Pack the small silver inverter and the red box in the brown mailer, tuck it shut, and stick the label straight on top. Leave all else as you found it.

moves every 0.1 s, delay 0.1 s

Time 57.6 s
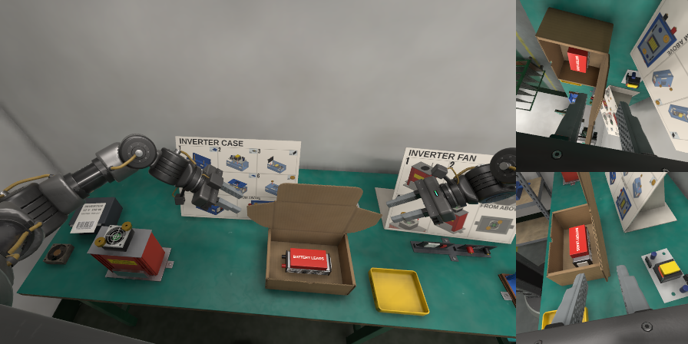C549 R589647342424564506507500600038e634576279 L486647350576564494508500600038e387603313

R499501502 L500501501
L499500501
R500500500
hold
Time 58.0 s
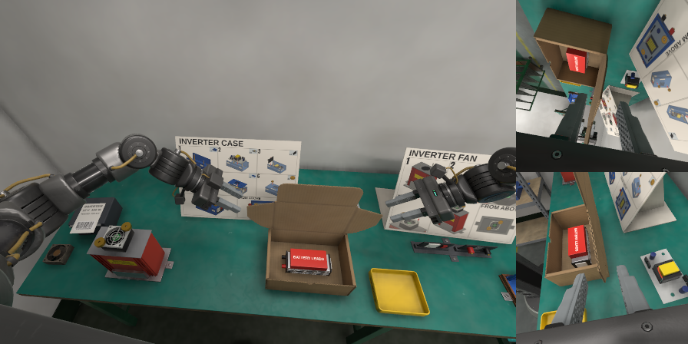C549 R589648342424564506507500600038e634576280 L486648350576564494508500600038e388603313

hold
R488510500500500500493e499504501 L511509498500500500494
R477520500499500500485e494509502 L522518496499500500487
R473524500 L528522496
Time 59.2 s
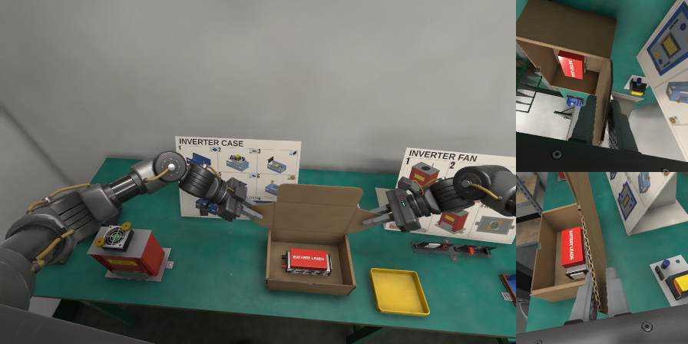C549 R575660342424564506508501600012e629584281 L501660348576564493508500600016e400611314

L500499500
hold
R500500500500501500500 L500499499500499500500
R499500498500508500500 L500499497500493500500
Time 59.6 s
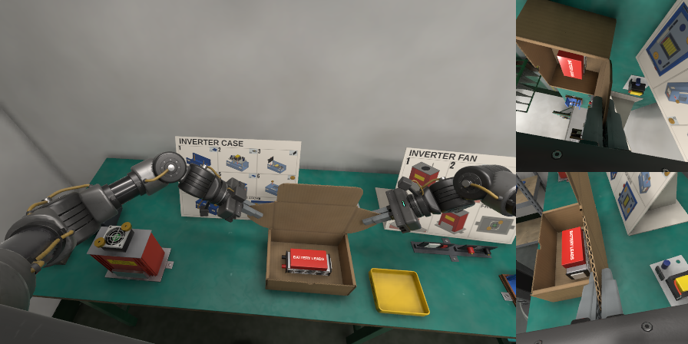C549 R575660342424564506508501600002e629584281 L501660348576564494507500600002e400611314

R499500495500515500500 L500499495500485500500
R498500493500519500500 L501499492500481500500
R498500492500520500500 L501499492500480500500e488513478
R497500494500521501500 L502499493500480499500
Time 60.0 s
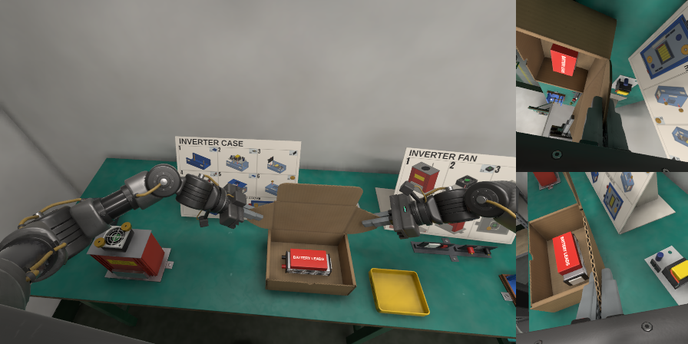C549 R574660341427565521528501596002e635588271 L500660347575565510487500599002e396615308

R497500494500521501500 L503500494500480499500
R497500494500520501500 L503500494500480499500
R497500494500520501500 L504500494499480499500
R496500494500520501500 L504499494499480500500
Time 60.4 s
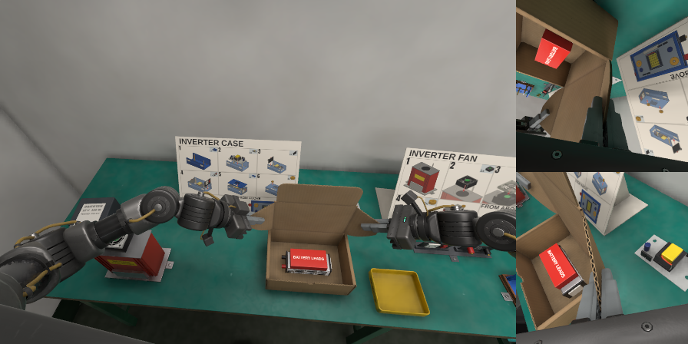C549 R573660338436565541554500584002e641592257 L501660344570565531459500591002e394621299

R496500495500520500500 L505500495500480500500
R495500495500519500500 L505500495500481499500
R495500495500519500500 L505500495500481499500
R495500495500519500500 L506499495500481499500
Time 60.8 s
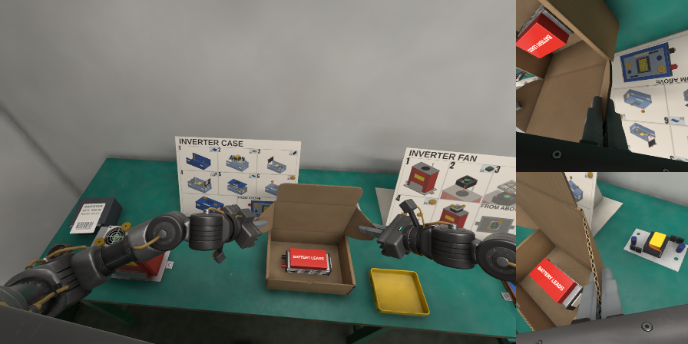C549 R571660336450565558576500565002e642596249 L502660342558565549435500576002e398629289

R495500496500518500500 L507499496500481499500
R495501497500516500500 L506499496500483499500e533522471
R495501497500514500500 L505499497500486499500e536519475
R495501498500512500510 L504500497500488499510e537515482
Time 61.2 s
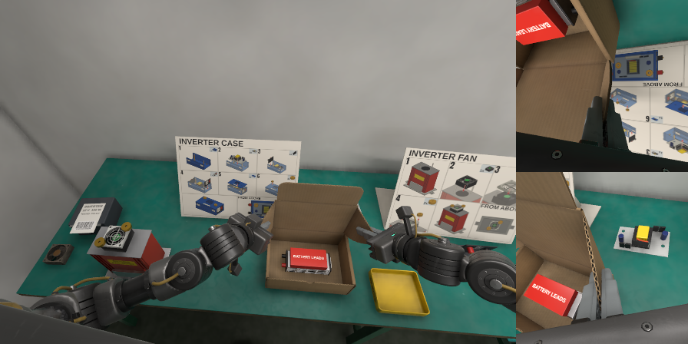C549 R570660335466565568590500544002e640601245 L504660340544565562418500557002e409639278

R498500499501503500500 L502499498500497499500e511504494
R502500500501493500500 L499497499500506499500e482495502
R504498500500487500516 L495497500500512499509
R505496499499485500500 L493497499500515499500e467487511
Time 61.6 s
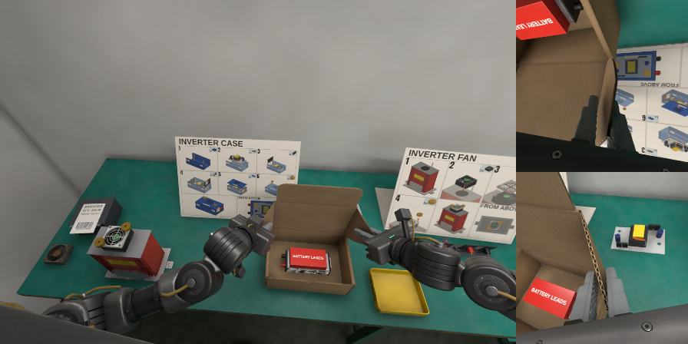C549 R569660335467564569590500543019e639603244 L504659340543564563417500556019e414641274

R507495499500484500506 L491497498500517500507
R511493497500483501500 L489494497499518500500
R515490496500482501506 L486492496499519500506
R517487495500481500500 L483489497499520500500
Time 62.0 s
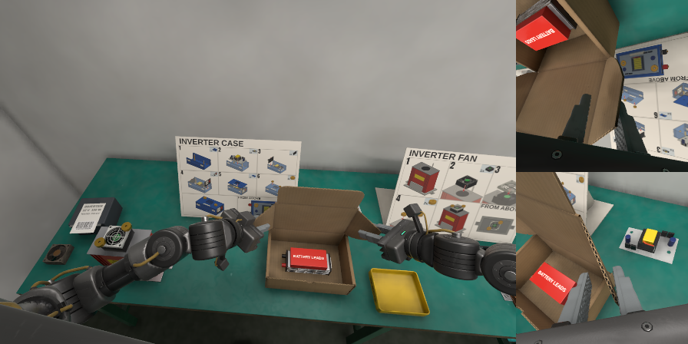C549 R573658334452564560579500562034e643596245 L501657340556564553432500573034e402635280

R516487495500481500504 L482489497499520500504
R515487494499481500500 L483488497499520500500
R514488495499481500504 L485488497499520500503
R514488495500481500500 L486488497499520500500
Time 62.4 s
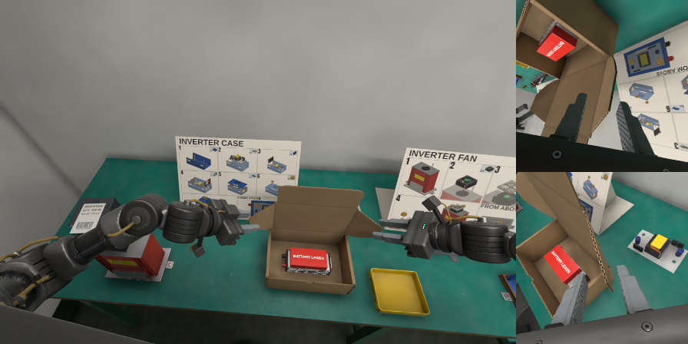C549 R580652332438564545559501581043e647588246 L494652338568564536453500588042e390624291

R514489495500481500504 L486489498499519500504
R512492501500482500500 L488491504500519500500
R509496510499482500504 L492495511500519500504
R505501522499481500500 L497501522500519500500
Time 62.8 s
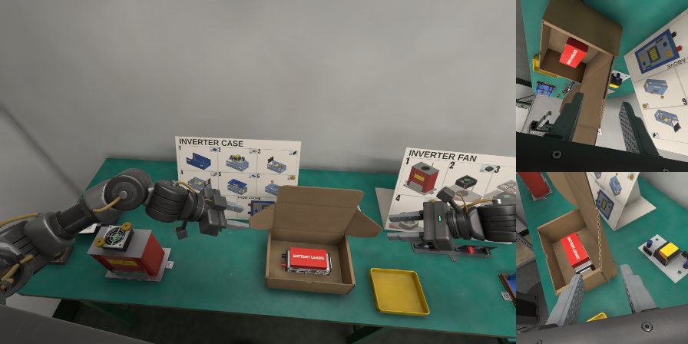C549 R585648331429564528537500593051e647583252 L489648339575565516478500598050e383614299

R503505532499481500504 L501505531499519500504
R500508535499482500500 L503507535499518500500
R499508534500483500500e450482574 L503506534500517500500
R501504526501487499500e455481558 L502504525500513500500
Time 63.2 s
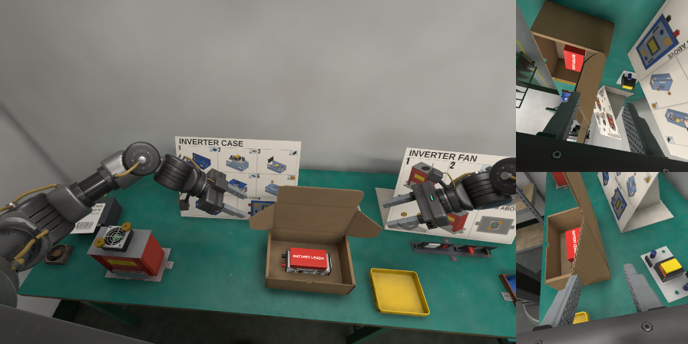C549 R586650342423563508511502599055e636580274 L489650351576564496504501600054e390608310

R502500513e476489530
Re494497508
hold
L501499498501500500500
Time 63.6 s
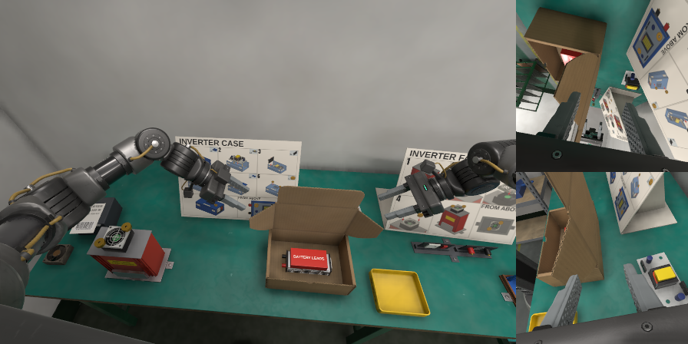C549 R587651348423564502503501600055e625575289 L490651355576564489513501599054e397604317

R500501501
L499501502
R497502500 L501502500
R488507494502500499500e511505488 L511508493502501500500
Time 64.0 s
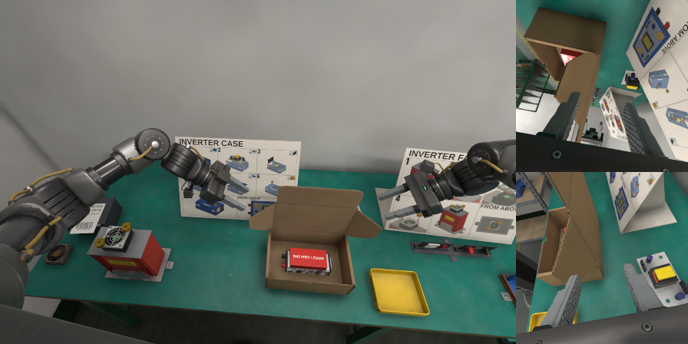C549 R587651348423564502503501600055e625575289 L489651355576564490513501599054e396604317

R479512488503500499500e518508479 L522514485504501500500
R475511481503501500500e522509474 L526512477504501500500
R475507479 L525506475502500500504
R472503481501501500500 L527502478
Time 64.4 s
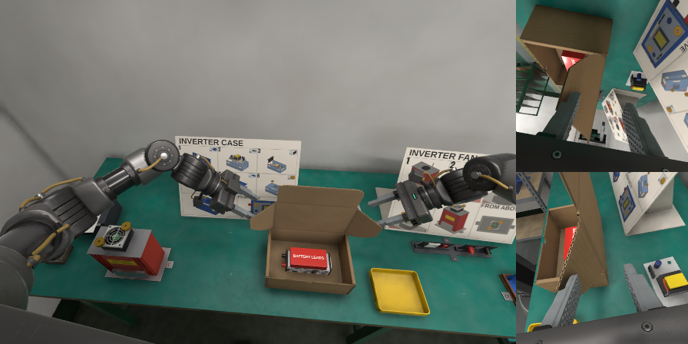C549 R578655343424565504503497600055e630577283 L497655349576565491514497599054e399609315

R468502487 L531503485500500499494
R467502495501501501500 L532503494500499499500
R468504502500502501487 L531505499499497498469
R471505505500503503500 L528505502499496496500
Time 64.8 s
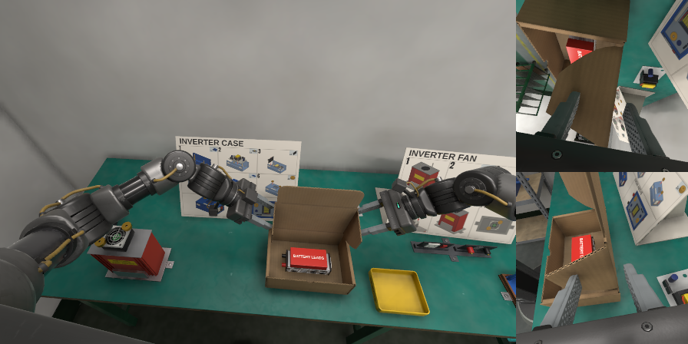C549 R566656339424565506505496600055e633581278 L510656344576564492514496599048e406613315

R475505505500504505465 L521505504500496496460
R483503506501503505500 L513503507500498497500
R491502509 L508501507
R496501507 L505501506
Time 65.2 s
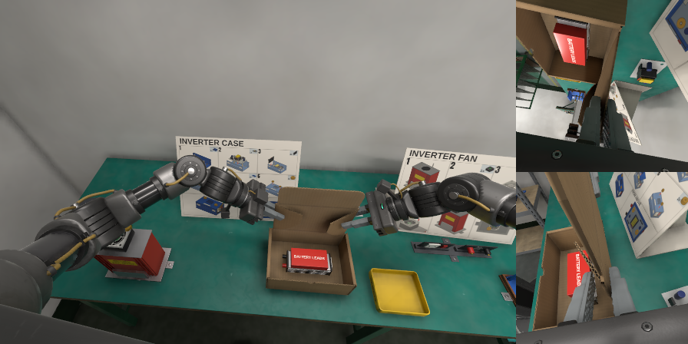C549 R558658340421561509508497600020e631586279 L516658346579561495509496599006e412616314

hold
hold
hold
L503501500
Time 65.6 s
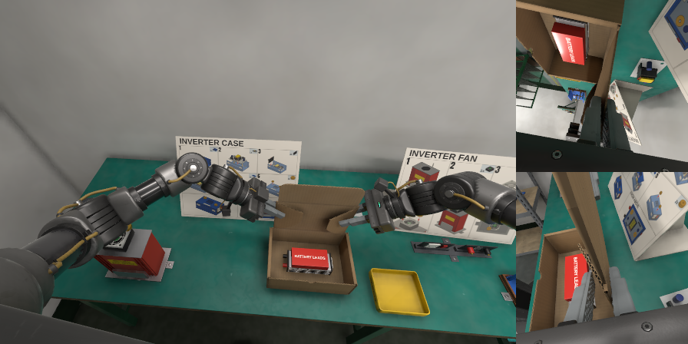C549 R557658342421560509508496600020e629587280 L517658347579560493510497599005e413616315

hold
R502500500
R503499499
hold
hold
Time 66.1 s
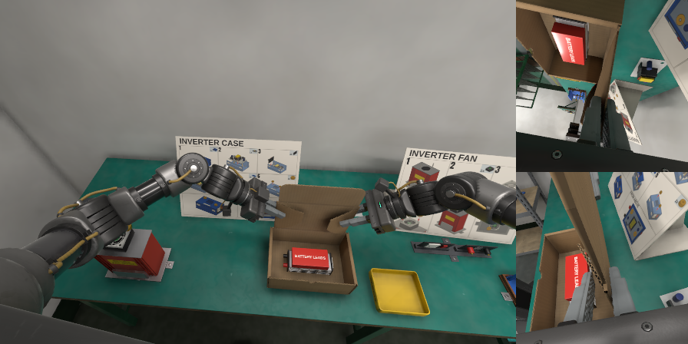C549 R557658342421560509508496600020e629586280 L517658347580560494511496599005e413616315

hold
R500502493505501500500 L500502495508499499500
R499504487510501499500 L500503488515499498500
R499505482513500499500 L500504484519499498500
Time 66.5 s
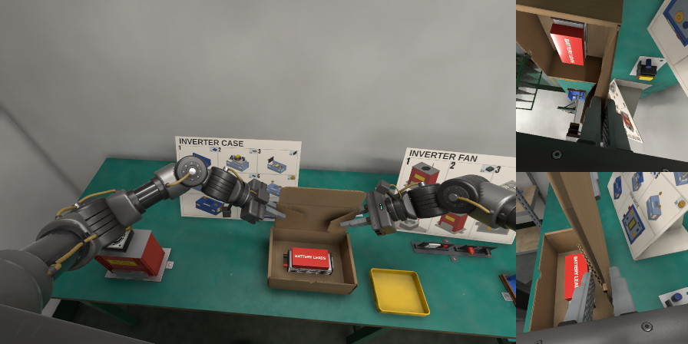C549 R557658340421560512509492599020e631587278 L517658345580560498511490599005e412616314

R498505483514500499500 L499505485520498498500
R498506485513500499500 L499507486520499498500
R498507486513500499500 L499508487519499498500
R499508486513500499500 L499509487519499497500
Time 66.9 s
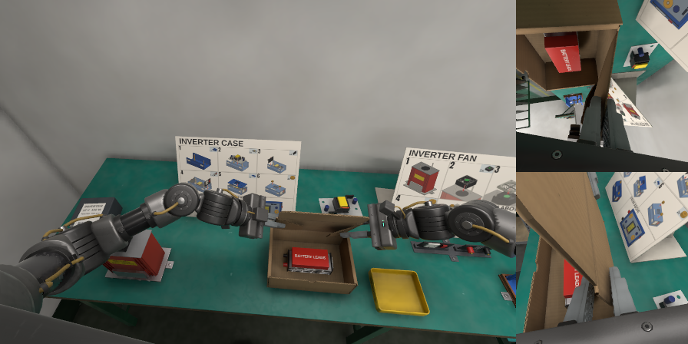C549 R557660334422558524509473596020e636590268 L516659340581556514510463592005e404623304

R499510486513499499500 L499510487519499497500
R499510487513499499500 L499510488519499498500
R501509487512500499508 L500510489518499498500
R511502485 L500507494512499498500
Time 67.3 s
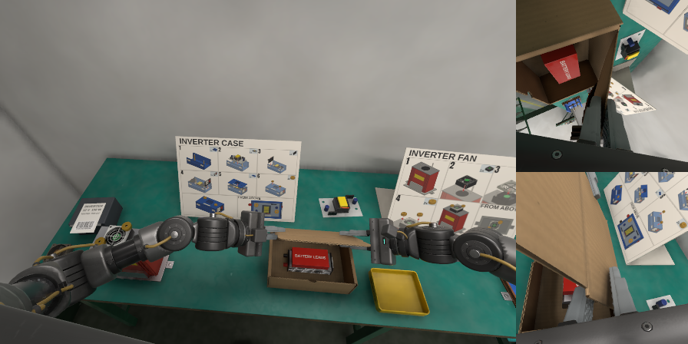C549 R556663330423555533508457590020e639594260 L516662335583549527509441581005e400630291

R522492481501500500513 L500504498
R529486481
R527484481497500501488 L500502500501499499500
R516476489493503501500 L500505498506499499500
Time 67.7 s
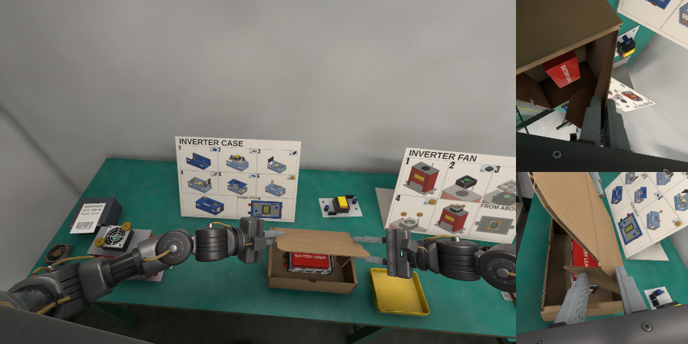C549 R565660321424553536508452588034e644590250 L516664333583545532508433574005e399632286

R505467497488506502478 L500508495511499498500
R497464501485508502500 L499510494514499498500
R492466500485508502496 L499510494513499498500
R482472495485508502500 L499507497508499499500
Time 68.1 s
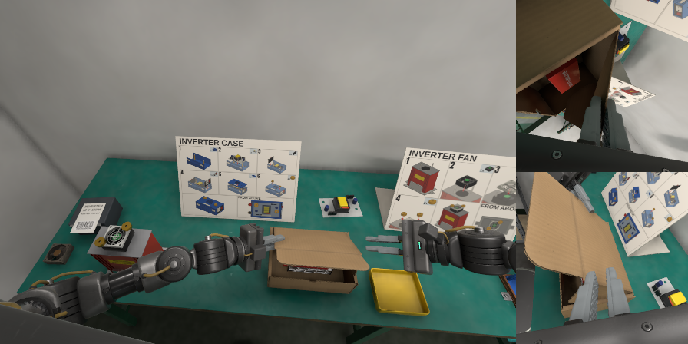C549 R567647320425557534517468593006e649582247 L516666331584539539507422563005e399634280

R472479489485507502500 L499503499503499499500
R463487483486507501500
R458492480488506501494 L500501501
R456495479489506501500
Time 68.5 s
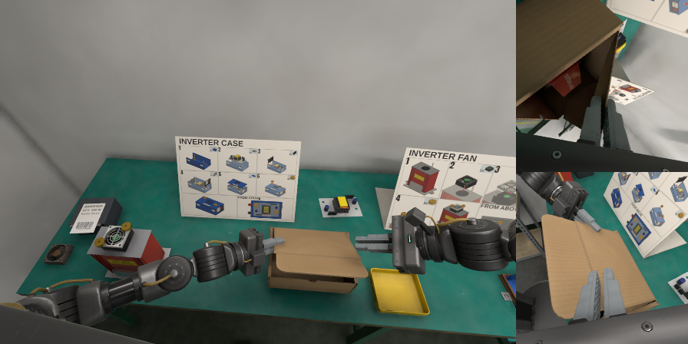C549 R554640314427562529528487595000e648580250 L516667330584536541506419559005e399636276

R456498480490505502500e487510524
R456506487493504501500
R459515493496503501500
R472521490498502500500
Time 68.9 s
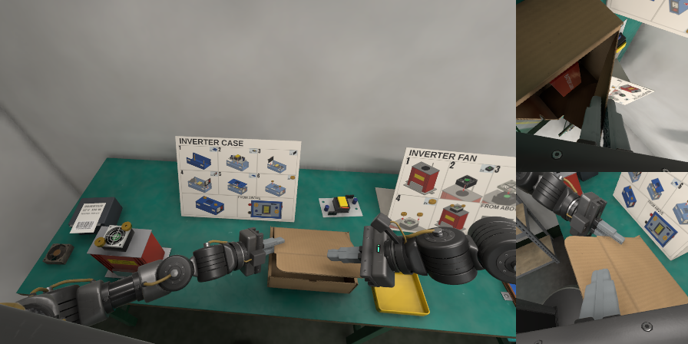C549 R537640308428564527534499594000e643585260 L516667330584536541506419559005e399636276

R488524485499503500500
R498525482500507500500
R500526484500510500500
R500529488500512500500
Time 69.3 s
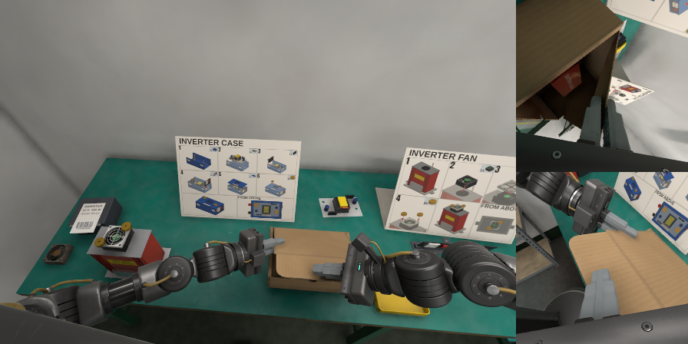C549 R531650302430564531541500591000e639595260 L516668330584536541506419558005e399636276

R500532493500513500500
R501533500500514500500
R502533507500515500500
R503531514500516499500
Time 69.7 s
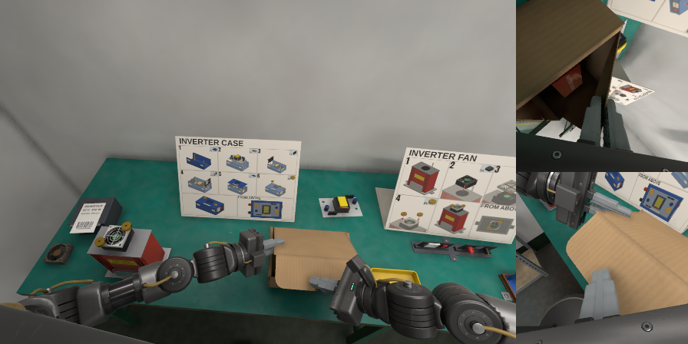C549 R531661301437564544557500582000e636606250 L516668330584536541507419558005e399636276

R503529519499515499500
R503523521499513499500
R503517520500510500500
R502510514500506500500
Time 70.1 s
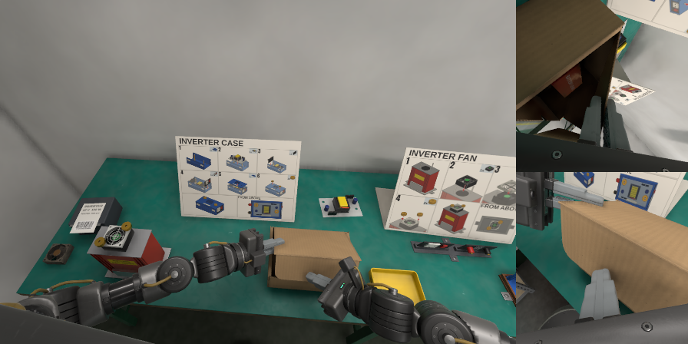C549 R532671308446564555572501570000e630615245 L516668330584536541507419558005e399636276

hold
hold
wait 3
L500499500
L501499499500500499500
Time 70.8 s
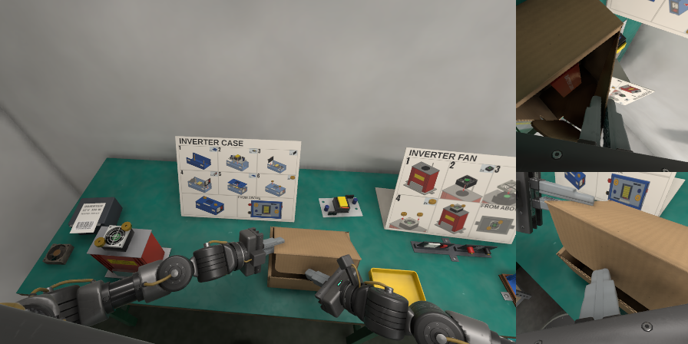C549 R532673310448564557574501567000e628617245 L516668330584536541506419559005e399636276

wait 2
R504502503 L501501498503500498500
R507504504 L500504496507500498500
R508506503500500499500 L500506495509500498500
R505507501 L500507494510500498500
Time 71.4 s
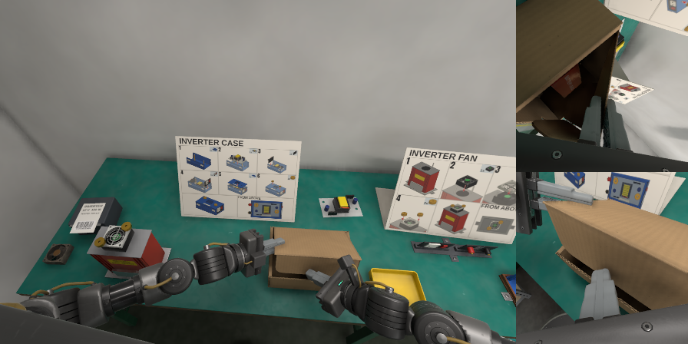C549 R533674309448564556574501567000e628617245 L516668329584534543506416555005e400637274

R503506498e500499499 L499508494510501498500
R501502495501500500500 L499508494509501499500
R502488491501499500500 L499506495506501499500
R503473489500497499500
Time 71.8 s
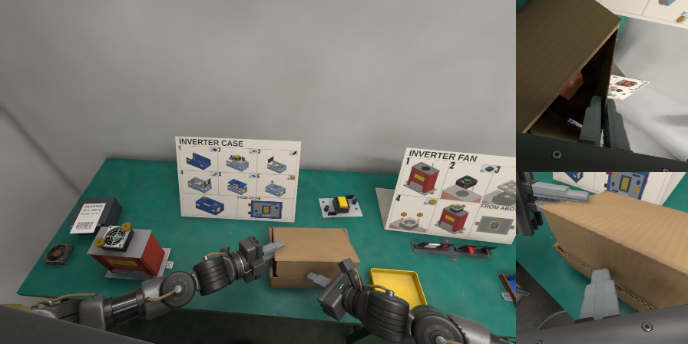C549 R534676308448565556574501567000e628617244 L516671328584526547504410543005e401638270

R506461496499496499500
R508459508499494499500
R508471521499495499500
R507487529499496499500
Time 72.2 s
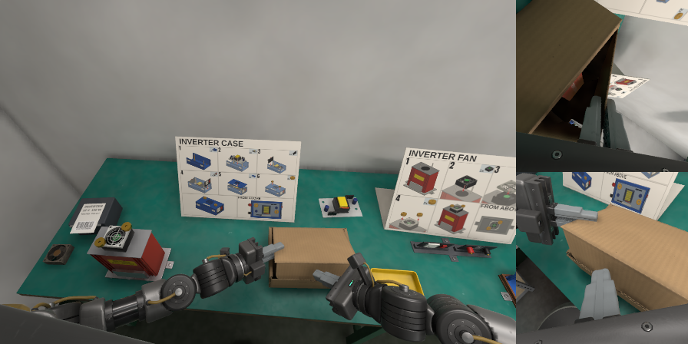C549 R536663307446566553570500571000e634609247 L516671328584525548504409541005e401638269

R504505526499498499500
R502515518 L500502497500500500517
R501512508
R501507503 L500502496
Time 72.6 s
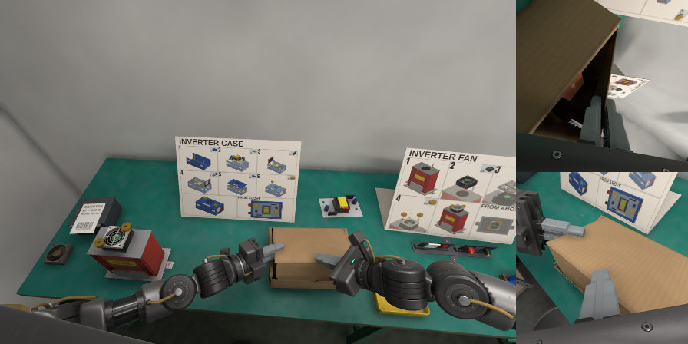C549 R538662316445567550568500574000e634605254 L516671328584525548504409541005e401638269

hold
L498500500
L488498493
R500501501 L476497486
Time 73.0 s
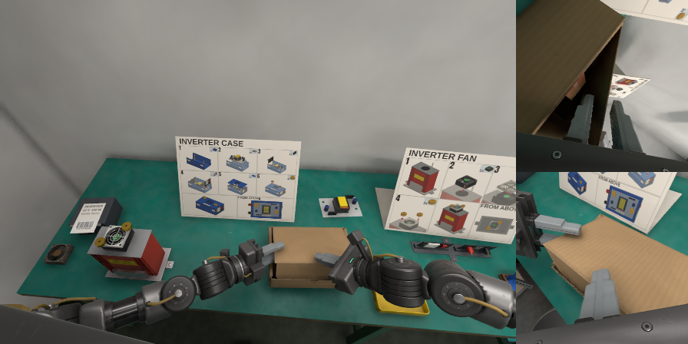C549 R538664317445567550568501574000e634606255 L515672327584525547504409541022e401639269

L469496481
R500502500 L468495480501500499505
R500510496 L471495482
R499519492 L474495484500501500508
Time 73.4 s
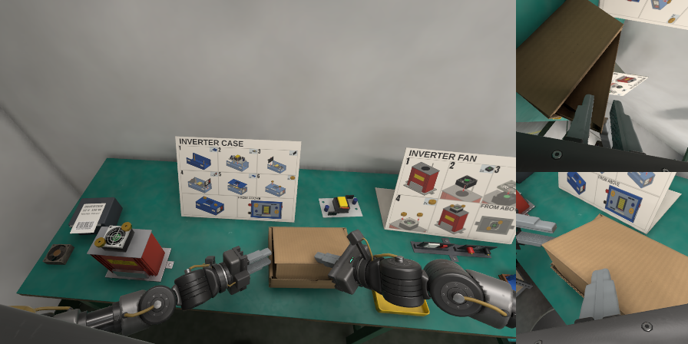C549 R538664317445567550568500574000e634606255 L504670320584525548504409541022e390635263

R499524491 L475494486
R499524492 L476494486500500500500
R500523494 L484496491
R500522495e495508497 L494499496
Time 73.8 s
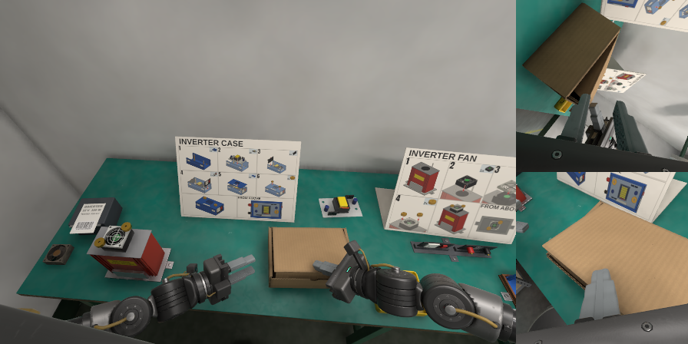C549 R537672314445567550568500574000e632610251 L494668314585525547504409541030e380629258

R500518498
R500514499
hold
R500500499
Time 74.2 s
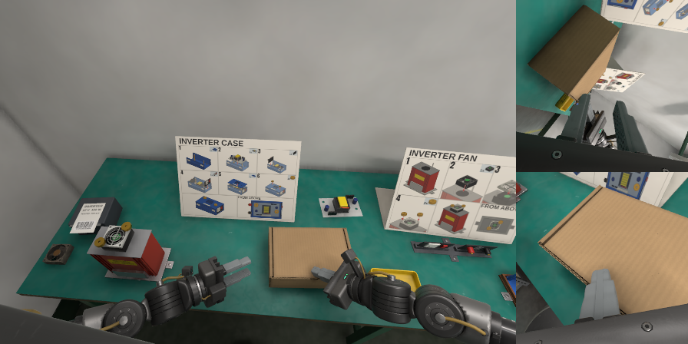C549 R537680313445567550568500574000e630613250 L492667313585525547504409541030e378628258

R501486499
R500471500
R500463501
R500465500
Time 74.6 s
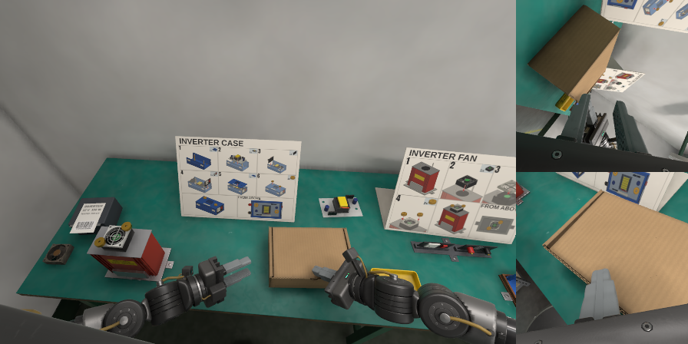C549 R538675313445567550568500574000e632611250 L492667313585525547504409541030e379628258

R500477500
hold
hold
R500500500
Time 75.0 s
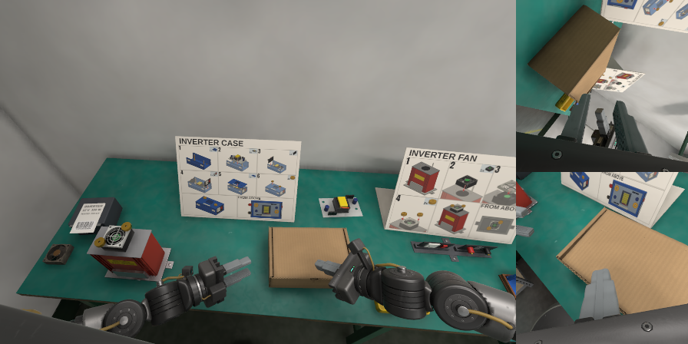C549 R538665313445567550568500574000e634606252 L492667313585525547504409541030e379628258

hold
hold
hold
R499499500 L499500499
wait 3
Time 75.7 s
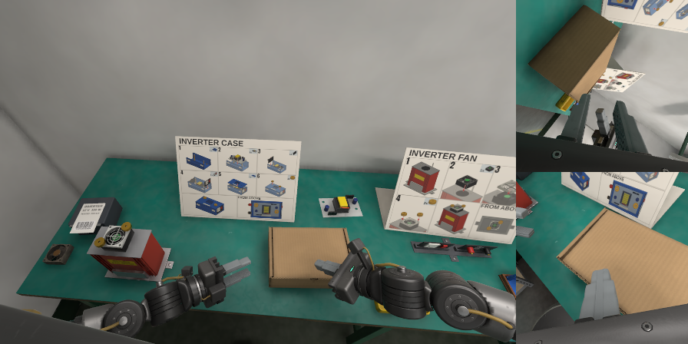C549 R537665313445567550568500574000e634606252 L492667313585525547504409541030e378628258

R506504520500495500500 L480493497
R514507539500489500500 L459485494
R524504548500487500500 L447481493500499500500
R532499543499488500500 L447482494499499500503
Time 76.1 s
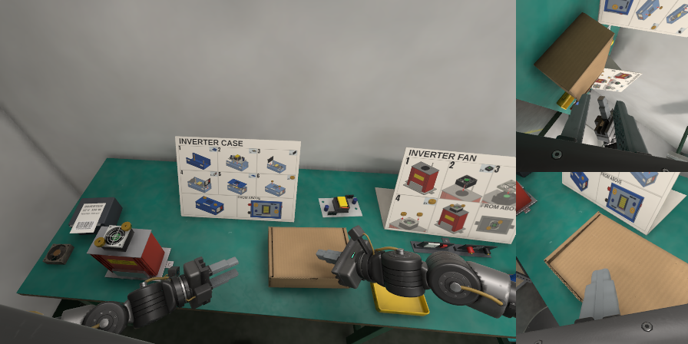C549 R541667323441567545560500580000e634604257 L481663312584525547504409541030e371622257

R540494537500488500500 L448483492499499500500
R545491530500488500500 L448483491500499500500e465451501
R548491520500487500500 L448484492500498500500
R546493512500486500500 L448486493499498501500
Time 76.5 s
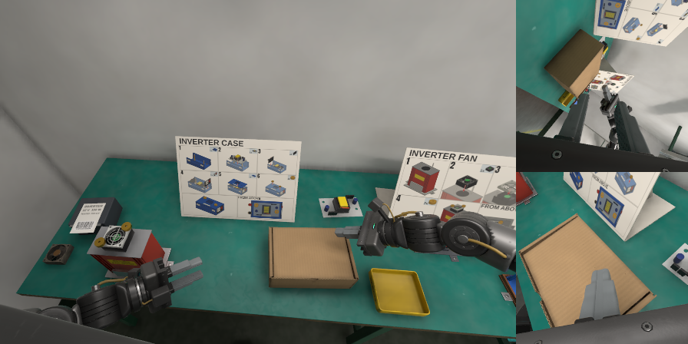C549 R557664337434567534546500589000e636595265 L460657308583526548504409542033e355604255

R530496506500490500500 L447488493499498501500
L445490493499497501500
L445492493499497501503
L444494493499496501504
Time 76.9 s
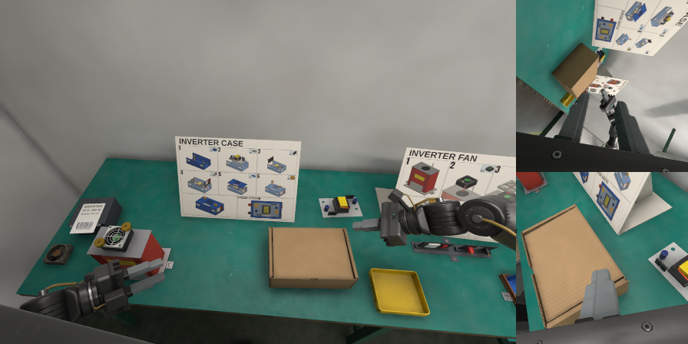C549 R568663339430567526535500594000e637589267 L438652305581529551505410544033e346583257

L444497495498496502500
L444500496498495502500
L444503499498494503500
L443507501497493503503
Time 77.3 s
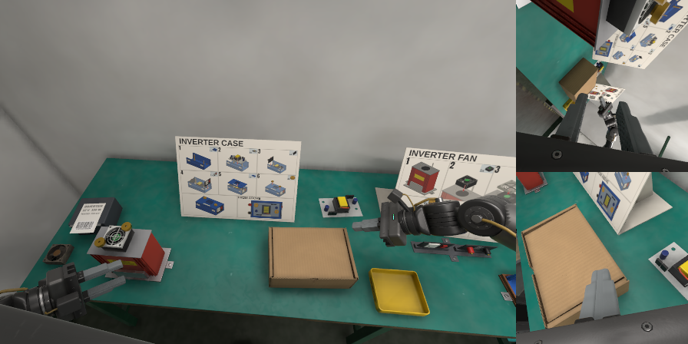C549 R568663339430567526536500593000e637589267 L415651303577533554505412547037e342568262

R500499500 L444510505497492503500
L444514508496491504500
L446517513496490505500
L448520518495489505500
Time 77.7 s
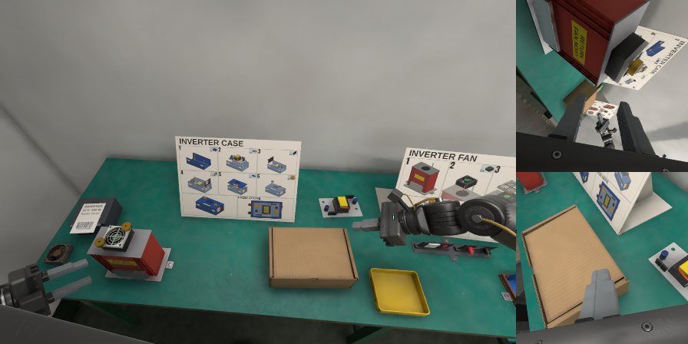C549 R568662339430567526536500593000e637589267 L392655306570540560504414552040e342564264

L450522524495489506500
L452524529495488506500
L455524534495488506500
L459523536494488506500
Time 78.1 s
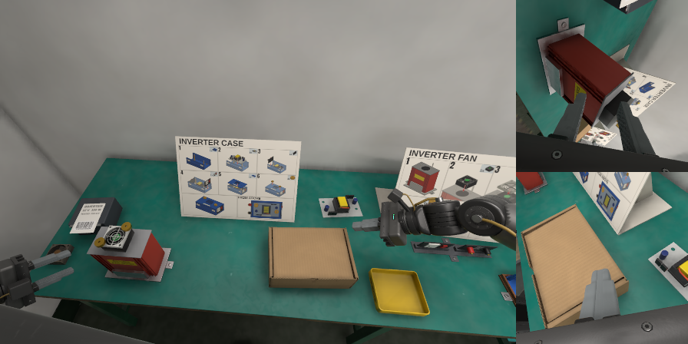C549 R568663339430567526536500593000e637589267 L373663316557548566502418558040e342567262

L461522539494488506500
L463521541494488506500
L465520543495489506500
L468518541495490506500
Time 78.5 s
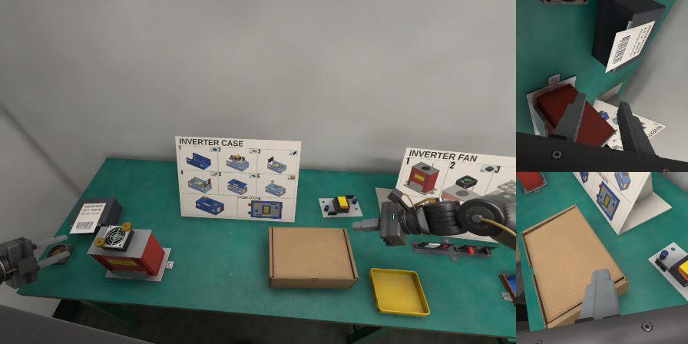C549 R568663339430567526536500593000e637589267 L357672332543557570499423564040e343573262

L480511527496493504500
L492504511
hold
hold
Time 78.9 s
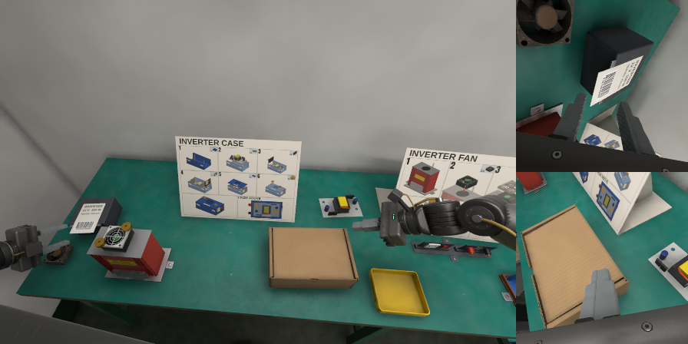C549 R568663339430567526536500593000e638589267 L351676341535562570497426567040e345578263

hold
hold
L506511511
L511520521
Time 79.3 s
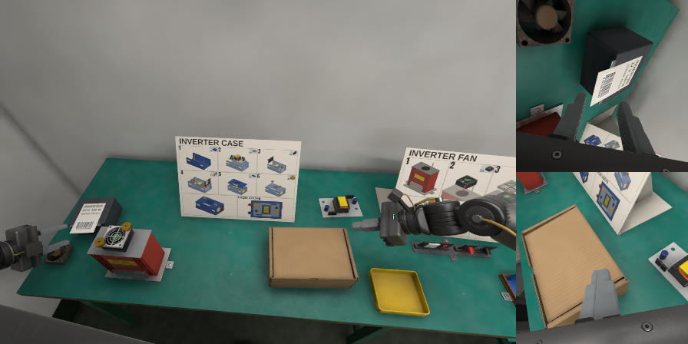C549 R568663339430567526536500593000e637589267 L351676342534562570497426567040e345578263

L513521522
L509514517500500501488
L504504509
L501495504500500500474
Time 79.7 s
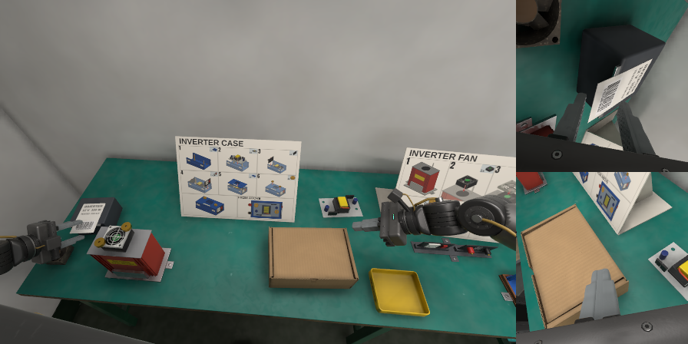C549 R568663339430567526536500593000e637589267 L355683350535562570497426567039e349587265

L499490503
L499489506501500500481
hold
hold
